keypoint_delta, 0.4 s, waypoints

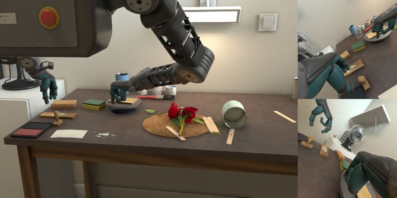R -168 441 1412, -37 89 26, -72 -45 52, 0, tips 21 44 80, 18 47 124, 6 43 75, -10 40 66. L -416 386 1296, 0 100 1, -11 1 -99, 43, tips 15 -18 124, 24 -76 125, 6 -76 125, -10 -40 66. Base. Camera 502, -1 29 96, 100 2 0

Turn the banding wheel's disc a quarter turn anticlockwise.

R502500500500500500500500500t500500500i499501500m500500500r500500500 L498500500500500496500500504t500501500i500500500m500500500r500500500 B500500500
